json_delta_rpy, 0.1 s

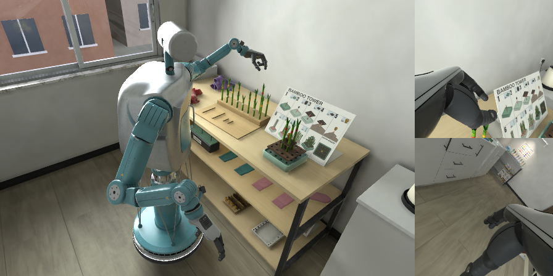R 324 -502 58, 0 -1 -100, 82 -58 0, 96, tips 15 -12 123, 21 106 124, 4 106 125. L 493 493 357, 40 -63 -66, -88 -47 -9, 12, tips 15 -28 124, 15 -67 125, 6 -43 74. Base. Camera 372 -1024 879, -10 81 -57, 99 14 2

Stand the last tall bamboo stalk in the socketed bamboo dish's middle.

{"left": {"position": {"x": -0.5, "y": 14.6, "z": -18.6}, "rotation": {"roll": 0.2, "pitch": 0.9, "yaw": 0.5}, "grip": 0.12}}
